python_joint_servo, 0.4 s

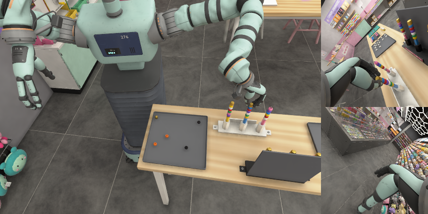R joints 138 56 -89 88 -112 99 -149, 529 -84 1250, 0 0 -100, 100 0 0, 81, tips 13 -10 103, 18 89 104, 3 90 105. L joints -47 113 49 111 112 -114 160, 387 519 988, 0 0 -100, 5 -100 0, 9, tips 13 -28 105, 20 -50 106, 5 -50 106. Torso joints 215. Base. Camera 866 248 1592, -62 -9 -78, -3 100 -9
right.servo_j([2.411, 0.980, -1.556, 1.538, -1.954, 1.724, -2.598])
right.gripper.move(0.081)
right.move_thumb(0.013, -0.010, 0.103)
right.move_index(0.018, 0.089, 0.104)
right.move_middle(0.003, 0.090, 0.105)
left.servo_j([-0.829, 1.974, 0.863, 1.940, 1.951, -1.995, 2.788])
left.gripper.move(0.009)
left.move_thumb(0.013, -0.028, 0.105)
left.move_index(0.020, -0.050, 0.106)
left.move_middle(0.005, -0.050, 0.106)
torso.move(0.215)
base.move(0.000, 0.000, 0.000)

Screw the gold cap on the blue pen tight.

right.servo_j([2.411, 0.981, -1.556, 1.538, -1.953, 1.724, -2.599])
left.servo_j([-0.826, 1.993, 0.855, 1.927, 1.982, -2.019, 2.838])
left.gripper.move(0.000)
left.move_thumb(0.014, -0.041, 0.100)
left.move_index(0.019, -0.043, 0.103)
left.move_middle(0.005, -0.043, 0.103)
